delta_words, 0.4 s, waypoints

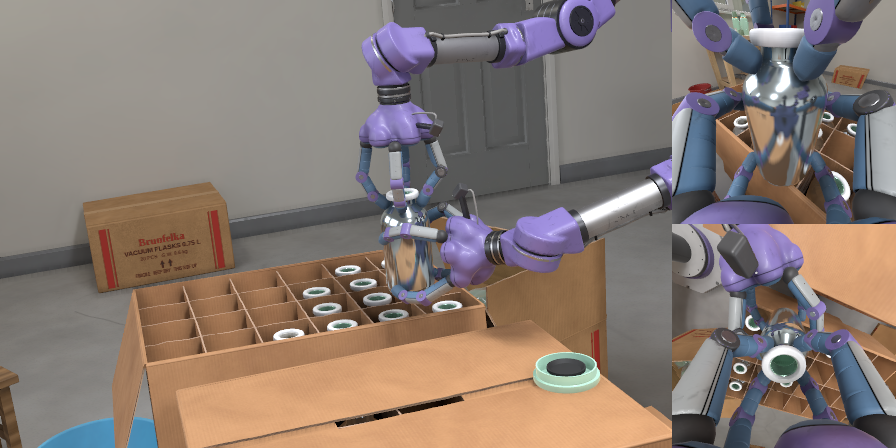R 75 459 1740, 0 100 0, -99 0 16, 46, tips 0 -33 177, 32 0 177, -1 33 177, -33 1 177. L 77 567 1739, -79 18 59, 31 -70 64, 124, tips 0 73 179, 69 -1 178, 1 -70 179, -70 1 179. Camera 1356, -3 27 96, 99 10 0

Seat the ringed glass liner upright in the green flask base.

R right 0 tipaway 0 open 25t500487501i512500501m501513501r487500501 L right 1 tipnear 1 tipleft 1 close 15t500494500i485506498m495516498r517494498
